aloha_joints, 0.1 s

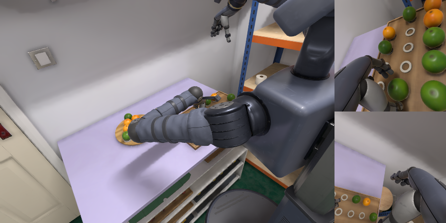R joints 118 27 -76 99 -96 101 -109, 500 -60 453, 0 0 -100, 100 0 0, 96, tips 15 -12 123, 21 106 124, 4 106 125, -13 107 122, -28 104 102. L joints 60 41 -79 118 44 -63 39, 470 55 66, 0 0 -100, -76 64 0, 60, tips 15 -9 124, 24 -84 126, 6 -84 126, -10 -40 66, -21 -39 60. Torso joints 661. Base. Camera -197 464 706, 75 -23 -62, -38 -92 -11
[1.053, 0.719, -1.375, 2.064, 0.769, -1.092, 0.685, 0.63, 0.015, -0.009, 0.124, 0.024, -0.084, 0.126, 0.006, -0.084, 0.126, -0.010, -0.040, 0.066, -0.021, -0.039, 0.060, 2.061, 0.465, -1.321, 1.726, -1.682, 1.769, -1.908, 1.00, 0.015, -0.012, 0.123, 0.021, 0.106, 0.124, 0.004, 0.106, 0.125, -0.013, 0.107, 0.122, -0.028, 0.104, 0.102, 0.661, 0.000, 0.000, 0.000]

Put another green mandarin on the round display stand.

[1.015, 0.713, -1.389, 2.035, 0.724, -1.055, 0.681, 0.56, 0.015, -0.012, 0.124, 0.024, -0.082, 0.126, 0.006, -0.082, 0.126, -0.010, -0.040, 0.066, -0.021, -0.040, 0.060, 2.062, 0.465, -1.320, 1.727, -1.682, 1.769, -1.908, 1.00, 0.015, -0.012, 0.123, 0.021, 0.106, 0.124, 0.004, 0.106, 0.125, -0.013, 0.107, 0.122, -0.028, 0.104, 0.102, 0.661, 0.000, 0.000, 0.000]
